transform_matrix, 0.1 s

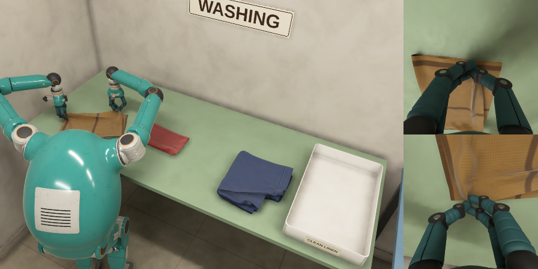R 582 -33 51, 0 0 -100, -7 100 0, 0, tips 0 -7 144, 12 4 146, -12 -2 145. L 495 252 41, -1 -1 -100, 99 11 -1, 0, tips 0 6 144, 12 1 145, -12 -6 146. Base. Camera -1011 -591 1297, 75 4 -66, 8 -100 3
right matrix: -0.998 -0.065 -0.002 0.582 -0.065 0.998 -0.005 -0.033 0.003 -0.005 -1.000 0.051; gripper: 0.000; thumb: 0.000 -0.007 0.144; index: 0.012 0.004 0.146; middle: -0.012 -0.002 0.145
left matrix: -0.108 0.994 -0.006 0.495 0.994 0.108 -0.011 0.252 -0.010 -0.007 -1.000 0.041; gripper: 0.000; thumb: 0.000 0.006 0.144; index: 0.012 0.001 0.145; middle: -0.012 -0.006 0.146
base: 0.000 0.000 0.000

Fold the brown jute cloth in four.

right matrix: -0.998 -0.066 -0.001 0.584 -0.066 0.998 -0.004 -0.033 0.001 -0.004 -1.000 0.046; thumb: 0.000 0.008 0.136; index: 0.012 -0.011 0.139; middle: -0.012 -0.013 0.139
left matrix: -0.109 0.994 -0.004 0.495 0.994 0.109 -0.012 0.252 -0.011 -0.005 -1.000 0.040; thumb: 0.000 -0.011 0.135; index: 0.012 0.013 0.138; middle: -0.012 0.007 0.140
